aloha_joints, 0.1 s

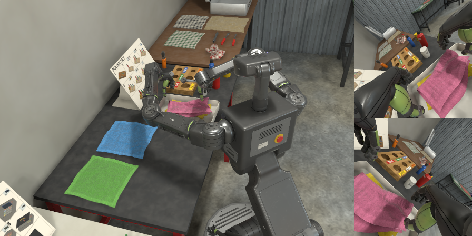R joints 109 4 -104 91 -107 99 -62, 509 0 116, 6 -7 -100, 81 -58 9, 53, tips 16 16 124, 21 83 125, 4 86 125, -13 88 122, -28 89 109. L joints 86 32 -66 63 94 -75 -24, 622 159 139, -4 -3 -100, -60 80 0, 72, tips 15 -3 125, 21 -90 125, 4 -90 126, -13 -91 122, -27 -91 108. Torso joints 341. Base. Camera -884 785 1206, 72 -32 -61, -45 -89 -6
[1.504, 0.556, -1.145, 1.095, 1.639, -1.310, -0.417, 0.75, 0.015, -0.003, 0.125, 0.021, -0.090, 0.125, 0.004, -0.090, 0.126, -0.013, -0.091, 0.122, -0.027, -0.091, 0.108, 1.904, 0.072, -1.819, 1.582, -1.873, 1.724, -1.079, 0.55, 0.016, 0.016, 0.124, 0.021, 0.083, 0.125, 0.004, 0.086, 0.125, -0.013, 0.088, 0.122, -0.028, 0.089, 0.109, 0.341, 0.000, 0.000, 0.000]

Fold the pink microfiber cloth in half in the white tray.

[1.504, 0.556, -1.145, 1.096, 1.639, -1.310, -0.417, 0.75, 0.015, -0.003, 0.125, 0.021, -0.091, 0.125, 0.004, -0.090, 0.126, -0.013, -0.091, 0.122, -0.027, -0.092, 0.108, 1.881, 0.089, -1.860, 1.575, -1.933, 1.685, -1.076, 0.69, 0.015, 0.006, 0.125, 0.021, 0.087, 0.125, 0.004, 0.087, 0.125, -0.013, 0.088, 0.122, -0.028, 0.089, 0.109, 0.341, 0.000, 0.000, 0.000]
